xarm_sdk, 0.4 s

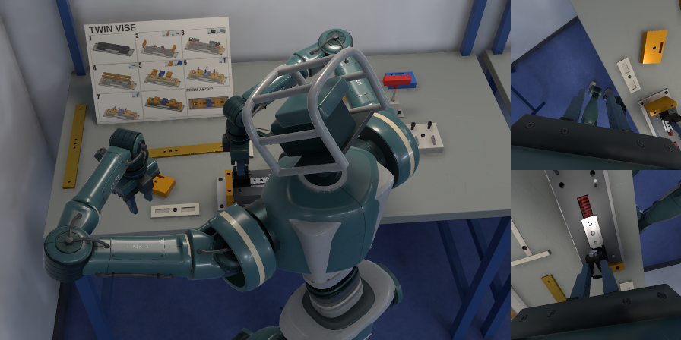R 363 -46 101, 0 -1 -100, -78 63 -1, 19. L 376 252 175, 1 -1 -100, 21 -98 1, 39. Base. Camera -560 648 1409, 51 -41 -75, -63 -77 -1
right.set_servo_cartesian([363.4, -45.6, 100.6, -179.7, -0.7, -128.7])
right.set_gripper_position(149)
left.set_servo_cartesian([376.4, 252.2, 175.4, 179.5, -0.4, 12.1])
left.set_gripper_position(301)
base.move(0.0, 0.0, 0.0)

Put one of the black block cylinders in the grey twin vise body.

right.set_servo_cartesian([357.4, -37.0, 94.8, -180.1, -0.5, -125.0])
right.set_gripper_position(73)
left.set_servo_cartesian([376.4, 251.8, 175.4, 179.5, -0.4, 12.1])
base.move(-0.1, 0.1, 0.0)
